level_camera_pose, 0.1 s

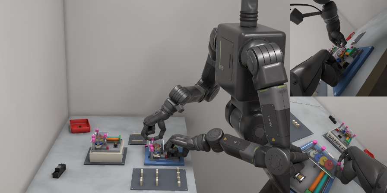R 29 713 1875, -7 100 -1, -99 -7 -15, 1, tips 17 35 106, 18 58 109, 7 45 63, -10 43 56, -22 42 51. L 96 740 1783, -55 81 18, 70 57 -43, 0, tips 21 -44 80, 17 -50 125, 6 -44 74, -10 -40 66, -22 -39 59. Base. Camera 762, 0 27 96, 100 0 0
R507678719493600499401493485001t500500500i500500500m500500500r500500500l500500500 L524685696445581518570557457000t500500500i500500500m500500500r500500500l500500500 B500500500

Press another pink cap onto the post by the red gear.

R507679719493600499401493485003t500499500i500501500r500499500l501500500 L524686696446582517571556457000t500500499i500502500
